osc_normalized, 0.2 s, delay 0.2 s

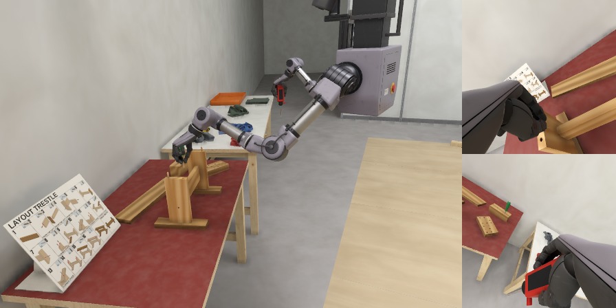R 660 -379 422, 0 0 -100, 97 26 0, 31, tips -7 19 121, 22 61 123, 5 70 125, -13 77 122, -32 65 109. L 578 557 304, 0 7 -100, -78 -63 -4, 0, tips 15 -39 124, 21 -50 124, 5 -54 125, -12 -42 58, -28 -39 53. Base. Camera -435 1423 801, 61 -72 -34, -77 -63 -6

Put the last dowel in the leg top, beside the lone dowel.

[0.000, 0.000, 0.000, 0.000, 0.000, 0.000, 0.67, 0.000, 0.000, 0.000, 0.000, 0.000, 0.000, 0.000, 0.000, 0.000, 0.000, 0.000, 0.000, 0.000, 0.000, 0.000, -0.045, 0.060, -0.008, -0.005, -0.013, 0.056, 1.00, 0.000, 0.000, 0.000, 0.000, 0.000, 0.000, 0.000, 0.000, 0.000, 0.000, 0.000, 0.000, 0.000, 0.000, 0.000, 0.000, 0.000, 0.000]
